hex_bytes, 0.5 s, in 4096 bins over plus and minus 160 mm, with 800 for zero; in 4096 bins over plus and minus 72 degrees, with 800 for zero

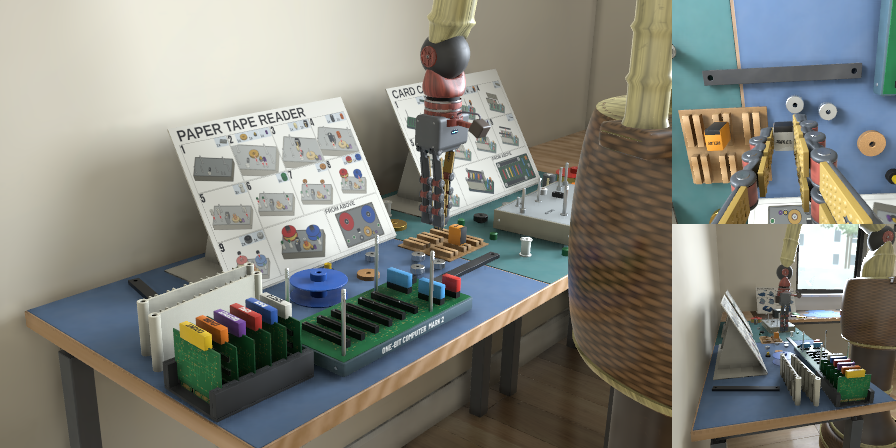R 180 438 1367, 0 100 1, -69 0 -72, 19. Base. Camera 538, 0 32 95, 100 1 0

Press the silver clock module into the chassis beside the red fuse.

B13CDA7D2800800800FFF800800800
